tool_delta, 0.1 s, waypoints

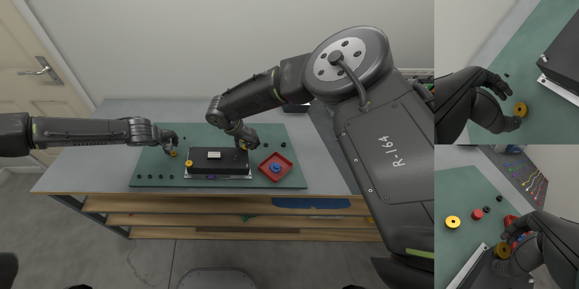R 104 468 399, 0 100 0, 100 0 8, 34, tips 13 17 104, 20 63 105, 5 63 106, -8 34 56, -18 33 50. L -176 497 413, 0 100 0, -27 0 -96, 34, tips 12 -16 104, 19 -62 105, 5 -63 106, -8 -33 56, -18 -33 49. Base. Head 0 49. Camera 557, 0 75 66, 100 0 0

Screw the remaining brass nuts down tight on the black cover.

R500500500t500500500i500501500m500500500r500500499l501500500 L500500500501500499501t500500500i500500500r500500500l500500499 B500500500 E495500
